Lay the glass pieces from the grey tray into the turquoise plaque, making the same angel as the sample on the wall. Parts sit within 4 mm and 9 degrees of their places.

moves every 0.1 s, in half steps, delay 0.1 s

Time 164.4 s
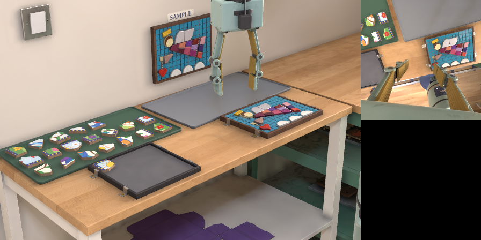C524 R536644639500600501594499534090e603476590

hold
hold
hold
hold
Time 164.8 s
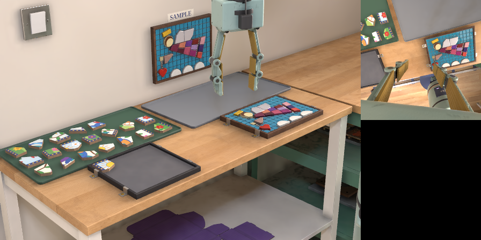C524 R536645639500600500594500534090e603476590

hold
hold
hold
hold
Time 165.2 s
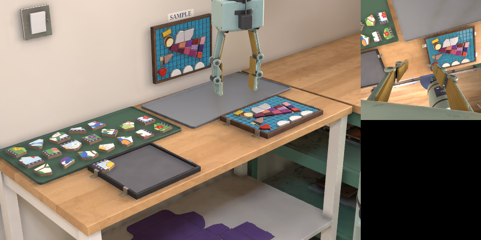C524 R536645639500600500594500534090e603476590

hold
hold
hold
hold
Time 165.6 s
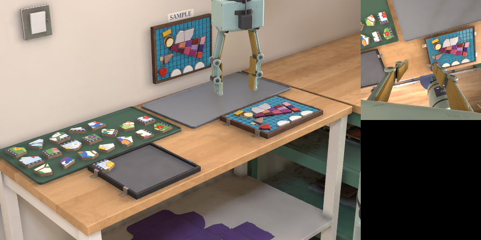C524 R536645639500600500594500534090e603476590

done
